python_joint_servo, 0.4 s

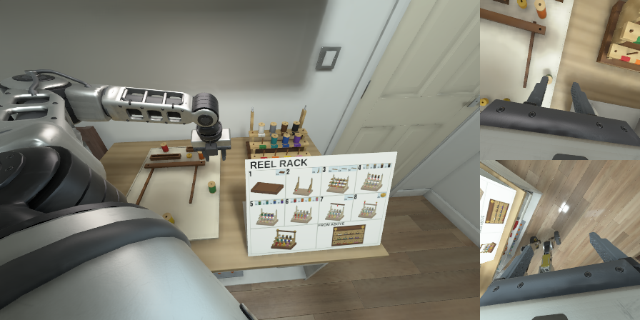R joints 101 71 -93 114 -84 95 -137, 387 -314 264, 0 0 -100, 0 -100 0, 110. L joints 97 85 -108 125 68 -80 89, 366 384 176, 20 19 -96, 70 -71 1, 46. Torso joints 470. Base. Head 40 43. Camera 103 53 548, 56 47 -68, 64 -77 0
right.servo_j([1.759, 1.237, -1.623, 1.990, -1.462, 1.661, -2.384])
right.gripper.move(0.110)
left.servo_j([1.692, 1.477, -1.876, 2.190, 1.187, -1.394, 1.545])
left.gripper.move(0.046)
torso.move(0.470)
base.move(0.000, 0.000, 0.000)
head.move(0.698, 0.751)

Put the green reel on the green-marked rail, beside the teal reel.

right.servo_j([1.760, 1.237, -1.623, 1.990, -1.463, 1.661, -2.383])
left.servo_j([1.514, 1.514, -1.978, 2.195, 1.001, -1.199, 1.619])
